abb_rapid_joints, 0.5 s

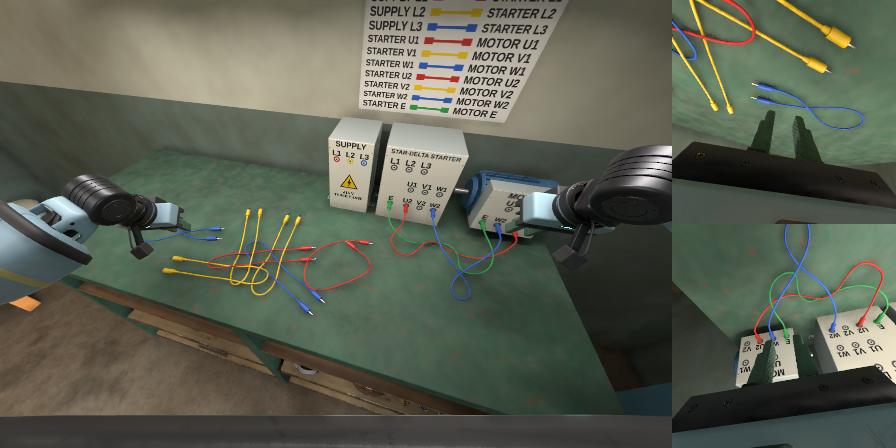R joints 118 76 -91 123 67 -77 63, 495 -383 1006, 48 -10 -87, 23 97 1, 26. L joints 73 62 -49 99 56 -71 36, 587 415 914, 50 3 -86, -8 100 -1, 26. Torso joints 434. Base. Head 0 46. Camera 179 0 1346, 70 0 -72, 0 -100 0
T_ROB_R: MoveAbsJ [117.8,75.8,-91.3,123.3,66.8,-77.3,63.4], vmax, fine, tool0;
T_ROB_R: g_MoveTo 26.0;
T_ROB_L: MoveAbsJ [73.1,62.1,-49.4,99.1,56.4,-70.8,36.2], vmax, fine, tool0;
T_ROB_L: g_MoveTo 25.8;
Set_torso [434.3];
Set_base [0.0,0.0,0.0];
Set_head [0.0,45.9];

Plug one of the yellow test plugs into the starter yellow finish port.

T_ROB_L: MoveAbsJ [73.1,62.2,-49.4,99.2,56.4,-70.8,36.2], vmax, fine, tool0;
Set_base [-4.3,-34.0,-4.3];
